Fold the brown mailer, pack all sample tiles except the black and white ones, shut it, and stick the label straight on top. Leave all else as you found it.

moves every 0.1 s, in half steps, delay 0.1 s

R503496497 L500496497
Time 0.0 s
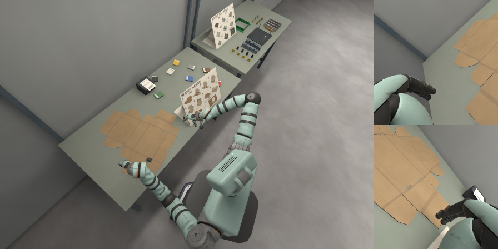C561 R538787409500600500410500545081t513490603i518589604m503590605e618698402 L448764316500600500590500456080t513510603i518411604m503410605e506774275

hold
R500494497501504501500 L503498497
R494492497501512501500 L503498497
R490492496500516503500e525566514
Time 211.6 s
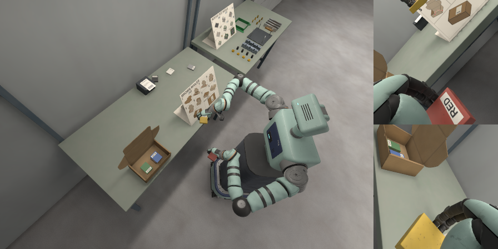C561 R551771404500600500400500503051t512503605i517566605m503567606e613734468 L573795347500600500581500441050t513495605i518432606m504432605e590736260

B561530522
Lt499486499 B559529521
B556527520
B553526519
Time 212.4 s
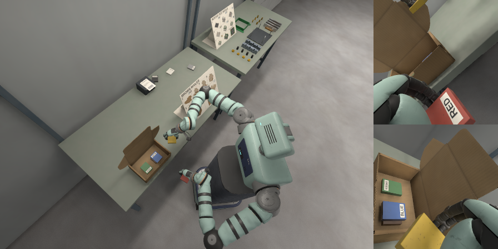C561 R501771366500600500400500491051t512503605i517566605m503567606e555734437 L528795312500600500587500451050t512495605i518432606m504432605e555736227

B522511508
B515507505
hold
hold
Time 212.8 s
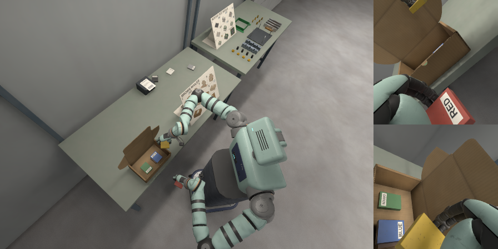C561 R493771359500600501401500490051t512503605i517566605m503567606e546734431 L522795306500600500588500453050t512495605i518432606m504432605e551736222

hold
hold
hold
Lt501487500m499506499
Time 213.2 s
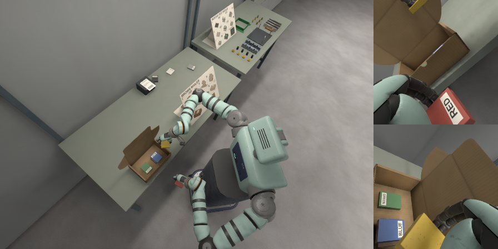C561 R494771360500600500401500490051t512503605i517566605m503567606e546734431 L523795307500600500588500453050t512495605i518432606m504432605e551736222

hold
hold
hold
R494504497500514500500 L491478479
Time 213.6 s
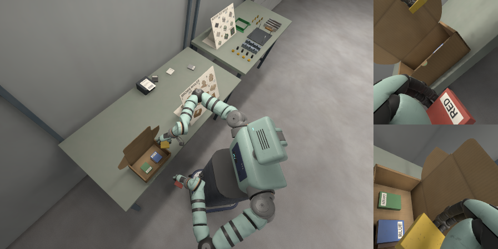C561 R494771360500600500401500490051t512503605i517566605m503567606e546734431 L523795307500600500588500453050t513495605i518432606m502432605e551736222

R485516492500530500500 L477462455
R484524486500534500500 L473464442500498500500
R484526482500534500500 L469470438
R484526482502536502500 L469470440
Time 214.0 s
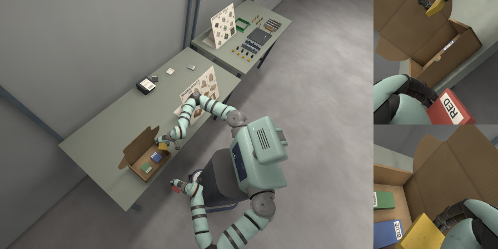C561 R490777358501600500401501514051t512503605i517566605m503567606e541738424 L516788295500600500588500453050t513495605i518432606m502432605e555728213

R484524480502536502500 L473470444500498500500
R485522478500534500500 L486480466
R481518477500534500500
R476518481500534500500
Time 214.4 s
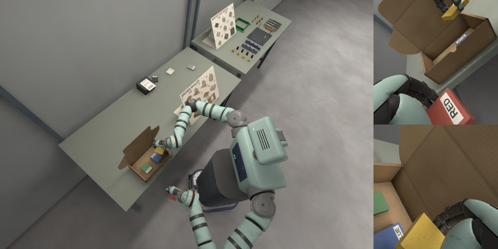C561 R486782353501600500409500541051t512503605i517566605m503567606e535741413 L513785287500600500589500454050t513495605i518432606m502432605e559723208

R476520485500534502500
R481526490500530502500
R487536494500526500500 L502496500
R494554497500516500500
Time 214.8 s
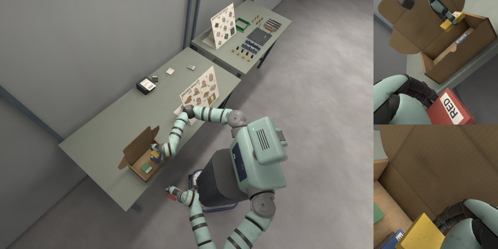C561 R480790350501600500421500561051t512504605i517566605m503567606e532745403 L512785287500600500589500454050t513495605i518432606m502432605e559723209

R502568500
R504564502
R504552502
R504536500
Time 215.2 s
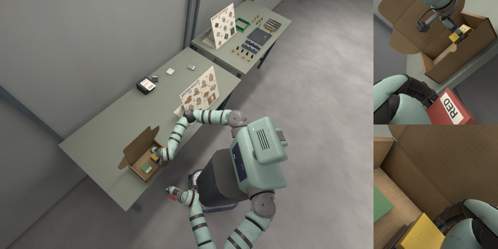C561 R480804350501600501422500563051t512503605i517566605m503567606e535751401 L512785287500600500589500454050t513495605i518432606m502432605e559723209

R502520500
R502506500
hold
hold
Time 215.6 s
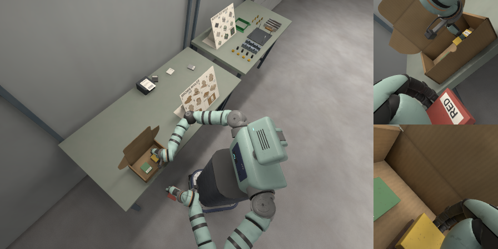C561 R480807350501600500422500563051t512503605i517566605m503567606e535753400 L512785287500600500589500454050t513495605i518432606m502432605e559723209

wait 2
Rt500510500i501494500m500496499
R502492500t500503500i500498500m500499500
R502480500t500499500i500501500m500501500 Lt500486499m501505499
R502466502t500499500m500501500
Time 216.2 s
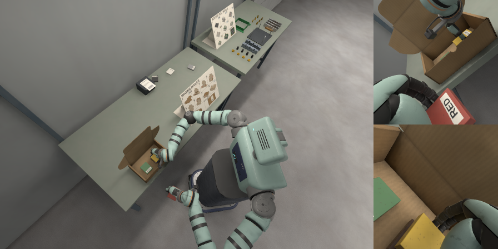C561 R480806350501600500422500562052t512503605i517567605m503567606e535752401 L512785287500600500589500454050t513495605i518432606m502432605e559723209

R502442502t500498500i500502500m500502500
R506418501t500498500i500503500m500503500
R518406502500498500500t500492500i500513500m500513500e486456516
R530406506500496500500t500487498i500517500m500518499
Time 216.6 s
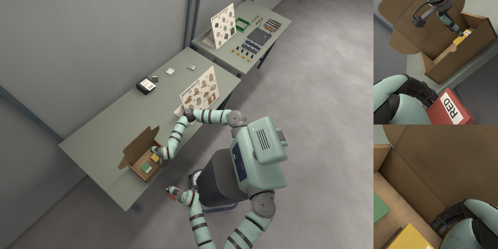C561 R481792351500600500422500562057t512500605i517570605m503570606e533745404 L512785287500600500589500454050t513495605i518432606m503432605e559723209

R543408511500494500500t500484495i500518498m500520498
R552410516500494498500t502483492i500517494m500517495e491424537
R556412521500492498500t501483490i500516492m500514494e491390539
R555412527502492498500t498489492i500513492m500512493e501378542
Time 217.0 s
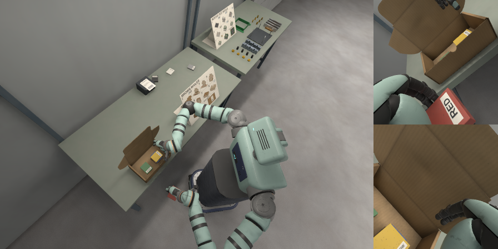C561 R490773353499600500419499558081t513481599i517592602m503593603e532728413 L512785287500600500589500454050t513495605i518432606m503432605e559723209

R550412534502492496500t498496496e515392544
R545412540500492496500t500501500
R534418551500492498500t501503502
R520422563500490498500
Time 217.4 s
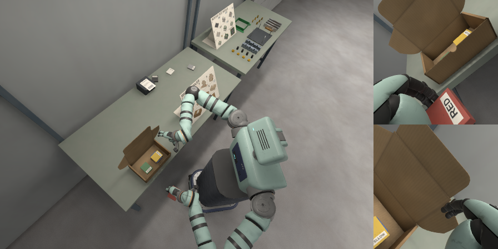C561 R500754361499600500415499553081t512475594i517602596m503603597e538709424 L512785287500600500589500454050t513495605i518432606m503432605e559723208

R501440577500490496500
R478460584500490498500
R458484583500488500500e550528549
R444506580502488500500e536546535
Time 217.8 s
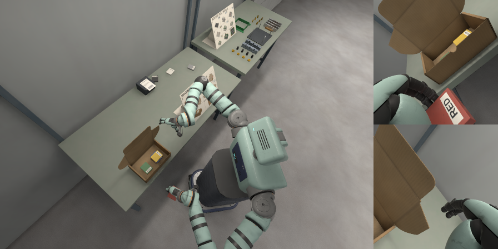C561 R498743378500600499411500545081t513477596i517603596m503603597e551708437 L512785287500600500589500454050t513495605i518432606m503432605e559723209

R437524573502488500500
R434536564502486500500
R432544558500486502500
R433548554500486502500
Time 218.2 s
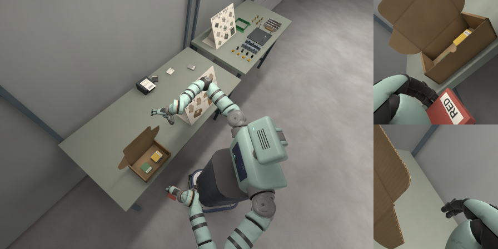C561 R483749394502600500407501536081t513477596i517603596m503603597e555717441 L512785287500600500589500454050t513495605i518432606m503432605e559723209

R433552550502486502500
R434558546501484504500
R434560542500484504500
R439558537500486502500
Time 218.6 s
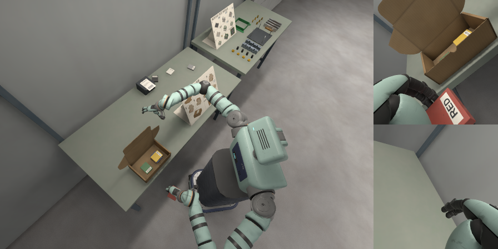C561 R468762406501600500403501524081t513477596i517603596m503603597e553727439 L512785287500600500589500454050t513495605i518432606m503432605e559723209

R463536522502490502500
hold
hold
hold
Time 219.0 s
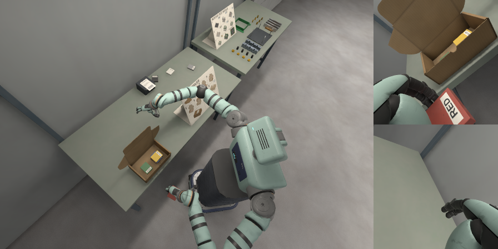C561 R461768410501600501402500518081t513477596i517603596m503603597e552730437 L512785288500600500589500454050t513495605i518432606m503432605e559723209

hold
hold
R500498496
R500498496
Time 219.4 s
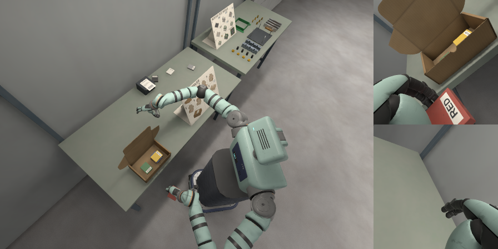C561 R461768410500600501402500519081t513477596i517603596m503603597e552730437 L512785287500600500589500454050t513495605i518432606m503432605e559723209

hold
hold
hold
B499494498
B498485493
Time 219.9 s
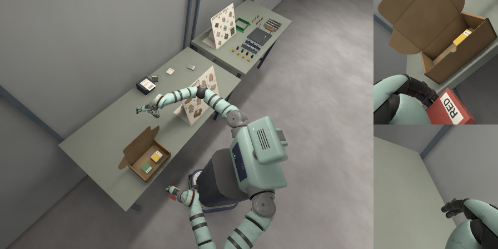C561 R461769410500600501402500519081t513477596i517603596m503603597e552730438 L512785288500600500589500454050t513495605i518432606m503432605e559723210

B497475489
B495465485
B493455480
B492448477
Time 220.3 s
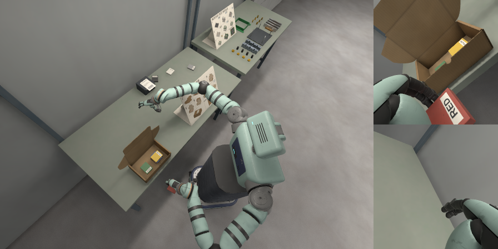C561 R465768428500600501403500522081t513477596i517603596m503603597e558730456 L511785304500600500587500451050t513495605i518432606m503432605e554723228

B491443475
B490439473
B490437472
B490436471
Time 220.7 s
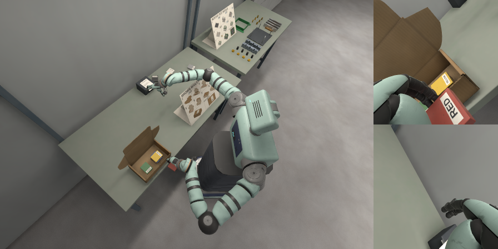C561 R475769467500600501405500530081t513477596i517603596m503603597e571730488 L512785340500600500583500444050t513495605i518432606m503432605e548723261

B490437472
B490440474
B491445476
B493451478
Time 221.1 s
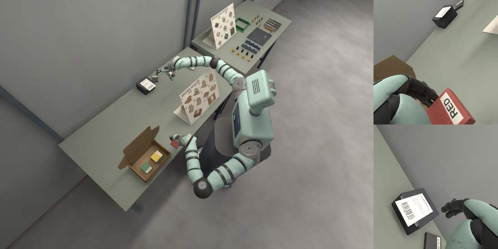C561 R490769508500600500408500538081t513477596i517603596m503603597e586730519 L515785378500600500578500437050t513495605i518432606m503432605e545723294

R501492492500500500500 B494459482
R499494492 B495469486
B497479490
B499489495
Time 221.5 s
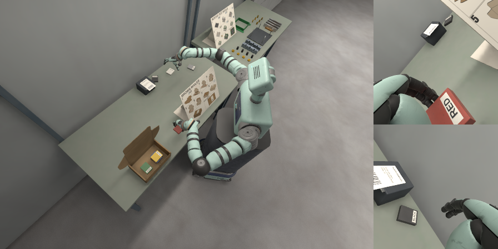C561 R500769531500600500410500543081t513477596i517603596m503603597e595730535 L519785400500600500574500433050t513495605i518432606m503432605e544723312

hold
hold
hold
hold
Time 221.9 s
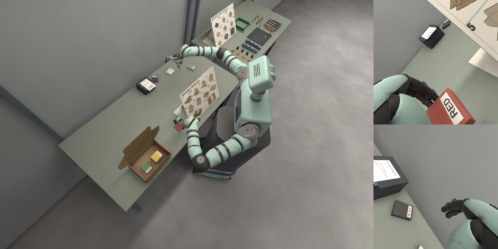C561 R501768532500600500410500543081t513477596i517603596m503603597e595730536 L519785401500600500574500433050t513495605i518432606m503432605e544723313

hold
hold
hold
hold
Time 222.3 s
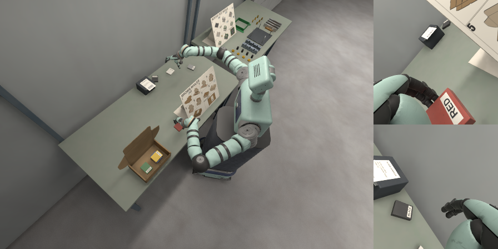C561 R501769533500600500410500543081t513477596i517603596m503603597e596730536 L519785402500600500574500433050t513495605i518432606m503432605e544723313

hold
R506498503 L499496492
R526506529494500503500 L483492464
R550516556489500506500 L466492434
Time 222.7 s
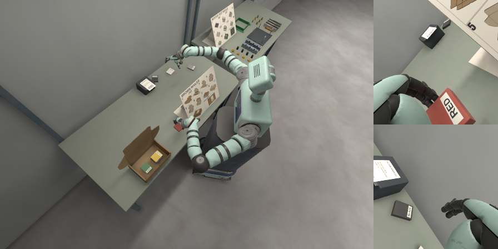C561 R502769534500600499410500543081t513477596i517603596m503603597e599730537 L518785400500600500574500432050t513495605i518432606m503432605e545722310

R560528564487500508500 L460500419500498500500
R559542560487500506500 L457510413
R561546560489500506500 L455514411
R561542560491500505500 L454512414500498500500
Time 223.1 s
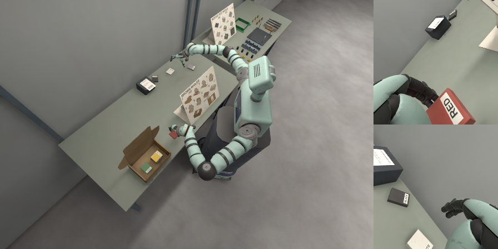C561 R514777547495599489410500543081t513477596i517603596m503603597e614729541 L509786382500600500574500433050t513495605i518432606m503432605e553718300

R563538562492500503500 L454508414
R565532563494500503500 L452502414500498502500
R568526565494500503500 L450498416500498502500
R568522567494500503500 L448496416498498500500
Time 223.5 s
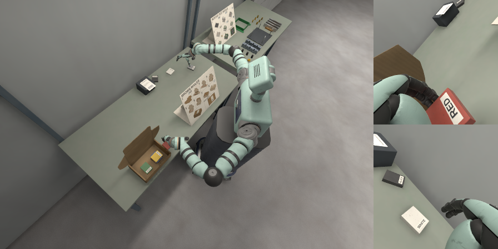C561 R528786562492598484410500543081t513477596i517603596m503603597e625728543 L498788363500600500575500434050t512495605i518432606m503432605e559715294

R564522570496500503500 L444494419498496500500
R560526568496500501500 L441490424
R556536565 L437488426
R548544556 L434488431500498502500
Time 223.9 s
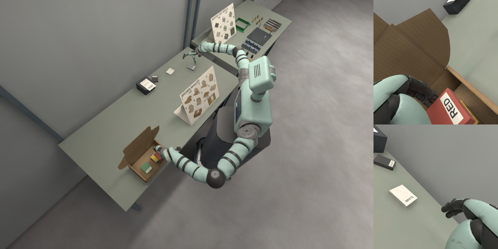C561 R542792577491598480410500543081t513477596i517603596m503603597e630733542 L484787345500600500577500436050t512495605i518432606m503432605e559717294

R529530530500500500500 L427488438500496502500
R509508507 L426496446498496500500t502486499i500508499
L442524464
L465556481498498502500
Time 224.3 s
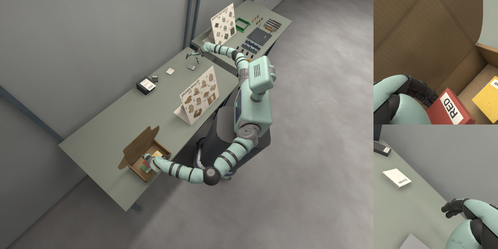C561 R547798583491597479410500543081t513477596i517603596m503603597e630737541 L468787332501600500578500437050t513495605i518432606m503432605e552724301

L485572492e481548535
L498574500e486546532
L504566501e492544527
L504552501t499486499e493538525
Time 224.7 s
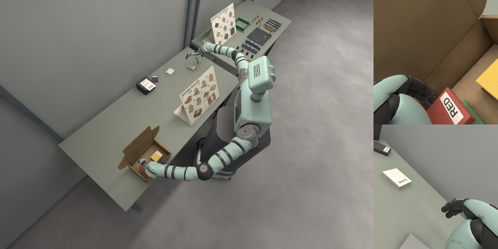C561 R547797583491597480410500543081t513477596i517603596m503603597e630737541 L465803331500600500578500438050t514495605i518432606m503432605e550735308

L502536502e493528521
L502522502
L502508500
hold
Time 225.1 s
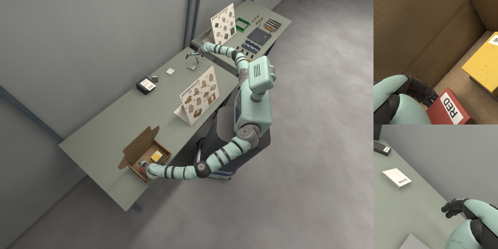C561 R547798583491597480410500543081t513477596i517603596m503603597e630737541 L465811331500600500578500438050t513495604i518432606m503432605e549739311

L504496499
hold
hold
hold
